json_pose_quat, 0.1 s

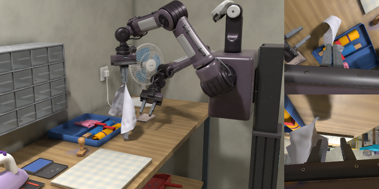R 452 24 930, 0 80 -60, -98 -12 -16, 37. L 514 123 1105, -6 5 -100, 62 78 0, 2. Base. Camera -156 1450 1405, 39 -89 -24, -92 -40 -1
{"right": {"position": [0.452, 0.024, 0.930], "rotation": [0.345, -0.693, 0.567, 0.281], "gripper": 0.037}, "left": {"position": [0.514, 0.123, 1.105], "rotation": [0.036, -0.329, -0.943, -0.013], "gripper": 0.002}, "base": [0.000, 0.000, 0.000]}

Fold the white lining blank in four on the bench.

{"right": {"position": [0.460, 0.026, 0.929], "rotation": [0.344, -0.657, 0.579, 0.340]}, "left": {"position": [0.515, 0.123, 1.104], "rotation": [0.037, -0.338, -0.940, -0.013], "gripper": 0.003}}
